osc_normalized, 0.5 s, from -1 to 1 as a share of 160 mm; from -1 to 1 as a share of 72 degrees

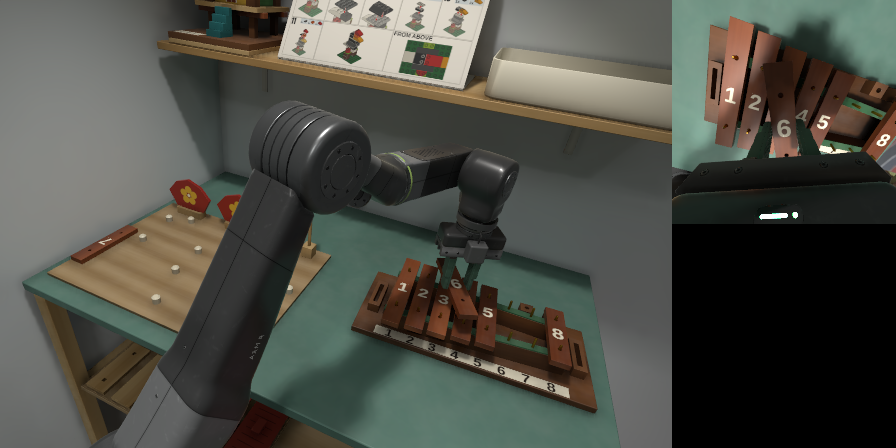R 597 -263 126, 0 1 -100, 42 -91 -1, 33. Base. Camera -81 -255 606, 80 30 -51, 40 -91 9

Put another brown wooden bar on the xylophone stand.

[0.057, -0.625, -0.047, -0.002, 0.004, -0.274, 0.99, 0.000, 0.000, 0.000]
